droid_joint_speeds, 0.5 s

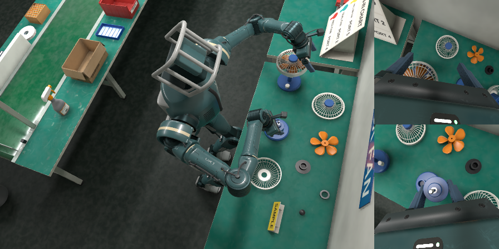R joints 99 23 -101 120 -115 66 68, 416 25 166, 41 30 -86, 58 -81 0, 51. L joints 58 61 -31 114 -116 103 41, 490 348 275, 50 6 -86, 11 -99 0, 110. Torso joints 382. Base. Camera 466 -595 1463, -32 36 -88, 92 34 -20

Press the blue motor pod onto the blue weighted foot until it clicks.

[-0.04, -0.18, 0.01, 0.11, -0.09, 0.07, 0.14, 0.64, 0.01, -0.01, 0.00, 0.00, 0.00, 0.01, 0.00, 0.00, -0.003, 0.000, 0.000, 0.000]
